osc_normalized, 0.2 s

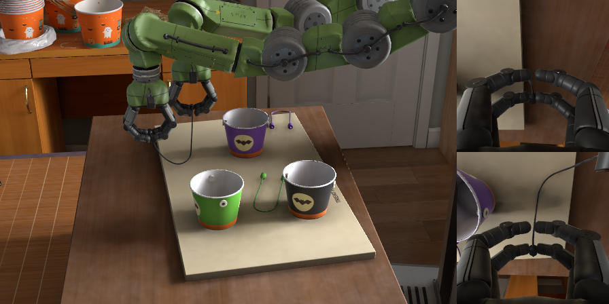R 620 98 107, -1 5 -100, 97 26 0, 3, tips 18 -9 131, 18 10 130, -18 12 131, -18 -12 131. L 697 228 102, -1 5 -100, 96 28 1, 3, tips 19 9 130, 18 -9 131, -18 -11 131, -18 11 131. Base. Camera 326 1742 924, 11 -87 -49, -99 -12 -1

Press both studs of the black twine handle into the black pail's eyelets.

[-0.002, 0.000, 0.097, 0.000, 0.000, 0.000, 0.95, 0.000, 0.000, 0.000, 0.000, 0.000, 0.000, 0.000, -0.007, -0.003, 0.000, 0.007, -0.004, 0.002, 0.003, 0.097, 0.000, 0.000, 0.000, 0.96, 0.000, 0.000, 0.000, 0.000, 0.000, 0.000, 0.000, 0.004, -0.008, 0.000, 0.000, 0.000, 0.000, 0.000, 0.000]
